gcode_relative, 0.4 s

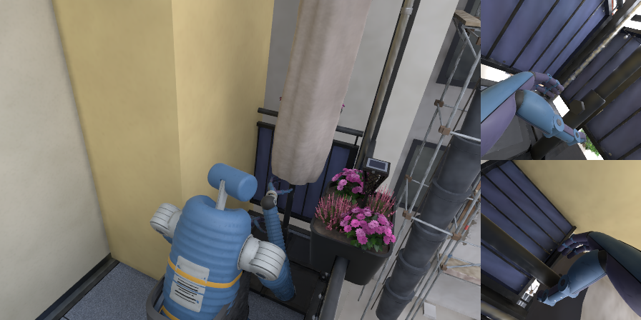R 803 -103 742, 86 -50 0, 50 86 0, 93, tips 15 -13 141, 23 95 142, 6 95 142, -10 96 137. L 866 -16 295, -21 -98 -1, -97 21 -8, 99, tips 15 16 141, 23 -98 142, 6 -99 142, -10 -99 137. Camera -753 -480 1863, 78 35 -52, 44 -90 6

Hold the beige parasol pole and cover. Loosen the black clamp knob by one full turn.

T1 G91 G1 X18.4 Y-10.7 Z6.1 A0.0 B0.0 C0.0 S84.2
T1 M100 (thumb) -0.2 4.3 0.7
T1 M100 (index) 0.0 -4.3 0.0
T1 M100 (middle) 0.0 -5.0 0.0
T1 M100 (ring) 0.0 -5.2 0.0
T2 G91 G1 X-1.1 Y-7.2 Z0.7 A-0.1 B-6.8 C0.0 S90.5
T2 M100 (thumb) 0.0 -4.2 2.1
T2 M100 (index) 0.0 5.4 0.0
T2 M100 (middle) 0.0 5.3 0.0
T2 M100 (ring) 0.0 5.1 0.0
